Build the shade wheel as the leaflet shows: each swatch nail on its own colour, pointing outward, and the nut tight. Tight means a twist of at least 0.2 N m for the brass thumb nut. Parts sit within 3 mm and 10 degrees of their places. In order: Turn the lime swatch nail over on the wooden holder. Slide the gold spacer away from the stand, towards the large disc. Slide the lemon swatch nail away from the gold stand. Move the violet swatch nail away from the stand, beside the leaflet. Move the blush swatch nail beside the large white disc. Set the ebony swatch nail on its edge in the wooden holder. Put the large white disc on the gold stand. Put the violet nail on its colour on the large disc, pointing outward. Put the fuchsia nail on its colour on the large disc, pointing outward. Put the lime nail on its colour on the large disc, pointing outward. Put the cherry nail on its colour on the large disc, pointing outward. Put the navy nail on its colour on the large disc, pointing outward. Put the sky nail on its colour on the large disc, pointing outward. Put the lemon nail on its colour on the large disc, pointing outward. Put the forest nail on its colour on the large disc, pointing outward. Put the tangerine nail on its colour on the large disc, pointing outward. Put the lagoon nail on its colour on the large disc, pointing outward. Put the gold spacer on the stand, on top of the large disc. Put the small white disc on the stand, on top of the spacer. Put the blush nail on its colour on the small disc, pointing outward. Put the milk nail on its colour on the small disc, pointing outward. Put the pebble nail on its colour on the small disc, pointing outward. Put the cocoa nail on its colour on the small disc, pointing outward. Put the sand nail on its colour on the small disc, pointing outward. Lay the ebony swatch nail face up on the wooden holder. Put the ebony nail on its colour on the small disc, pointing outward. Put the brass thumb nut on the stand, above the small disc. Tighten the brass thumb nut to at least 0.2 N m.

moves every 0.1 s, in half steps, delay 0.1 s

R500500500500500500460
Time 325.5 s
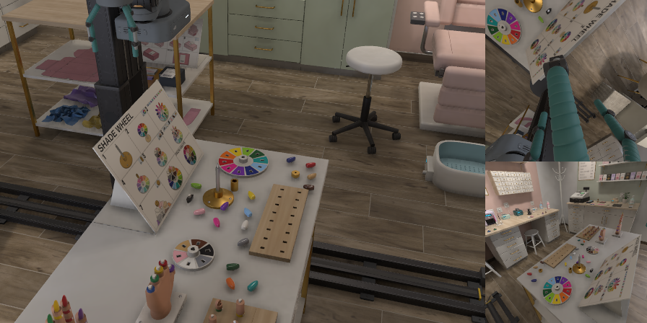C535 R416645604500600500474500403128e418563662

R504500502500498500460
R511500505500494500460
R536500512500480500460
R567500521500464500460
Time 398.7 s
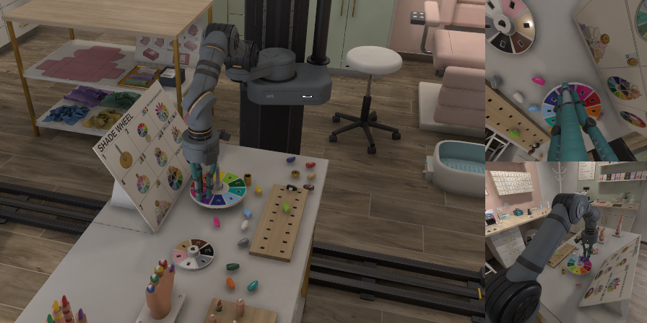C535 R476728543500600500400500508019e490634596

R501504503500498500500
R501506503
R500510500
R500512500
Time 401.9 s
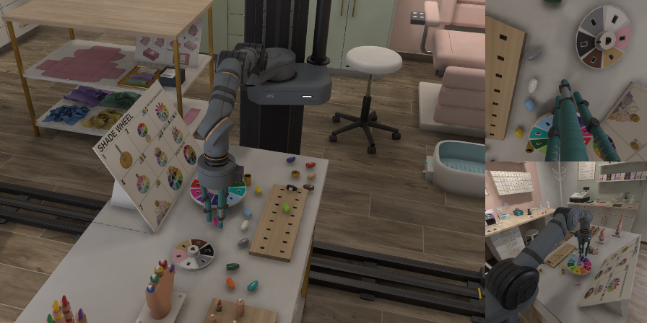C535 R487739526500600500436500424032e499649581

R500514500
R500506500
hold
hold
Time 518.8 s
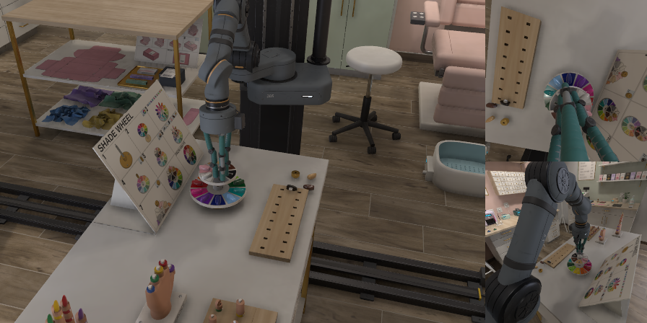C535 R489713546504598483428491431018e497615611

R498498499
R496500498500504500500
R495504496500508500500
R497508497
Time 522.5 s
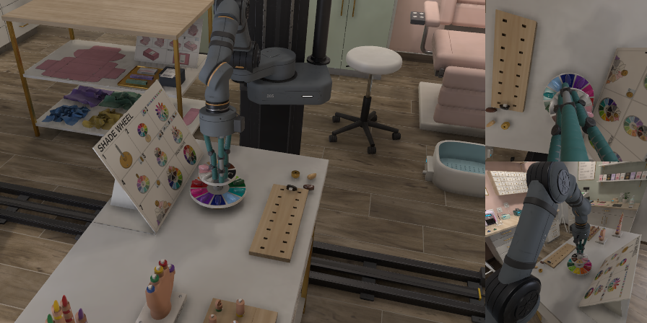C535 R489714545503599483425491434018e497616609

R492506499
hold
R494504500
R495506502
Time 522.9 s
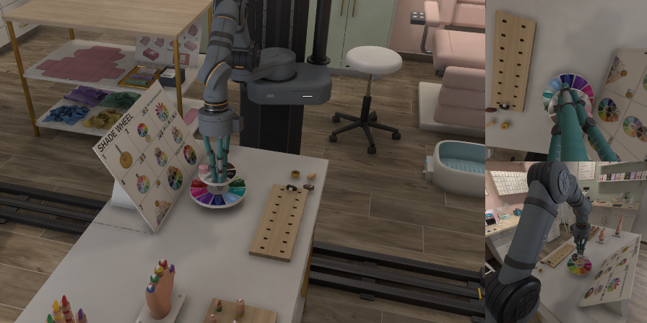C535 R488714545504598483425491434018e496616609

R496506505
R499506508
R501506507
R504506506
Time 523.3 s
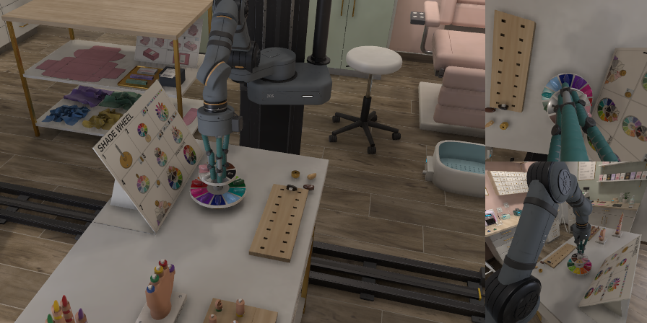C535 R488714546503598482425491434018e496615610

hold
R505506504
R507506503
R508506501
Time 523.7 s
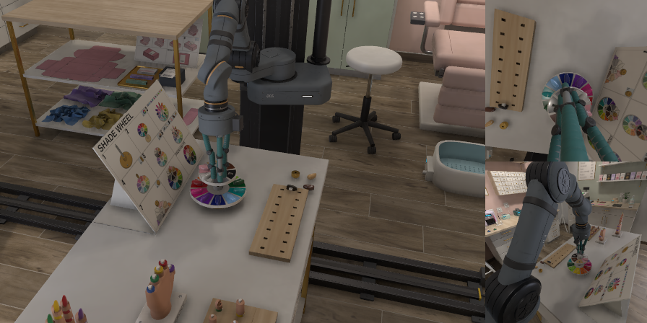C535 R488714546503598482425490434018e496615611

R508504501
R507506499
R503504497
R498502499
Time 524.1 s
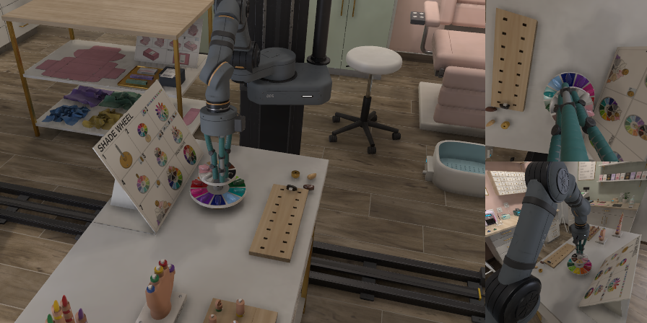C535 R490715546503598483425491434018e497615610

hold
R497504501
hold
R500506500
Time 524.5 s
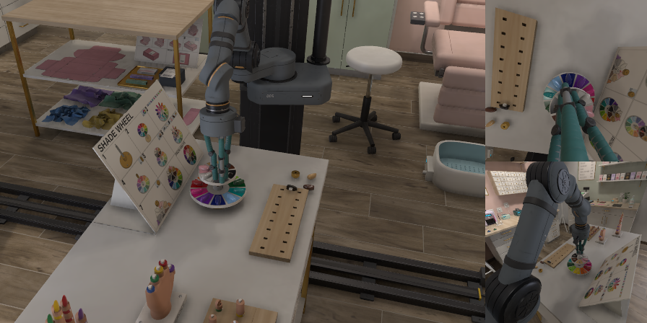C535 R489716546503598483425491434018e497615610

R500506500
R500506500
R500506500
R500506500
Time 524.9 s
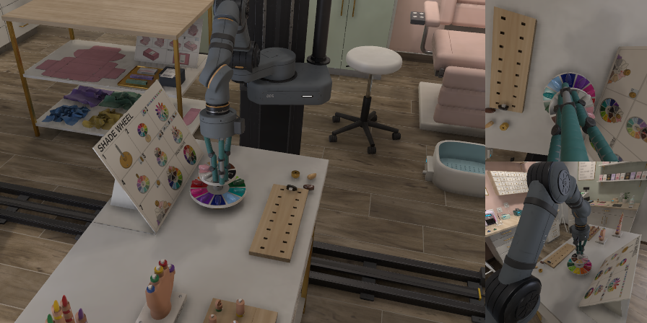C535 R489716546503598483425491434018e497616609

R500508500
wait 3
R500506500
hold
R500500500
hold
hold
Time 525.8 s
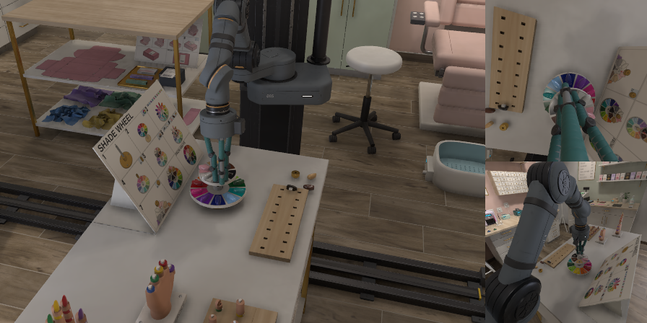C535 R489716546503598483425491434018e497616610

hold
hold
R500502500500500500510
hold
hold
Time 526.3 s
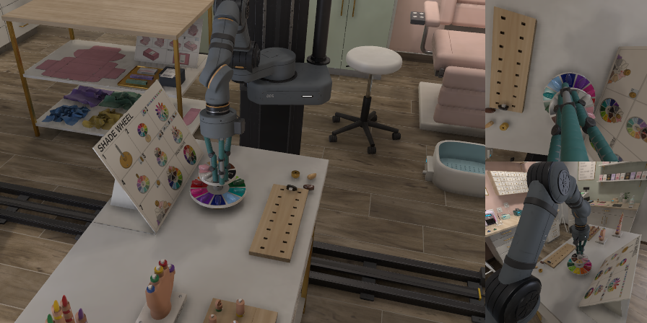C535 R489716546503598483425491434020e497615610

hold
R498502499
R498494499
R500484500
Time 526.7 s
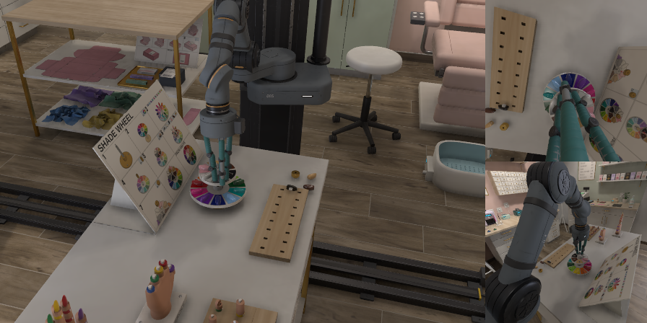C535 R489716546503598483425491434027e497615610

R507472503
R519466506502498501503
R547476517504496502500
R578490527506496502500
